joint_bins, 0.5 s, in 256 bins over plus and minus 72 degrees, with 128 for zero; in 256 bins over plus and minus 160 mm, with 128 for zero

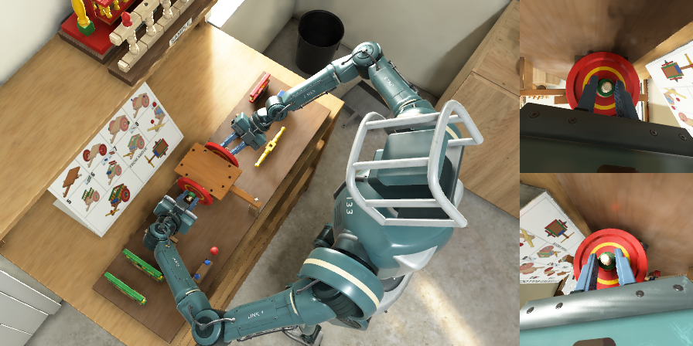R joints 71 40 -106 89 -70 11 99, 527 -57 91, 37 72 -59, -85 0 -53, 26. L joints 48 42 -65 72 -60 54 84, 527 137 90, 12 -82 -56, 98 0 21, 27. Torso joints 466. Base. Camera 140 535 1547, 16 -37 -92, -84 -54 7

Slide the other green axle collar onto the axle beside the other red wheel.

130 126 125 128 127 126 131 0 128 127 127 128 127 127 129 1 128 128 128 128
